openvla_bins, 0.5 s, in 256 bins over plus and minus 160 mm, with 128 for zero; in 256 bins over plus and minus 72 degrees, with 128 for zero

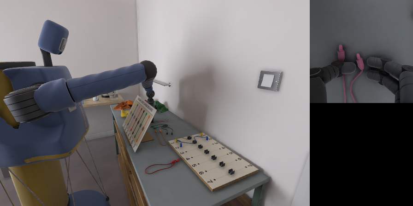R -36 169 1376, 1 96 29, -17 -28 94, 22, tips 0 -23 158, 15 21 160, -15 22 160. Base. Camera 566, -1 -96 -29

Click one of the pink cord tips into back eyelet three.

128 128 128 128 128 128 20 128 132 128 128 124 128 128 124 128 128 128 128
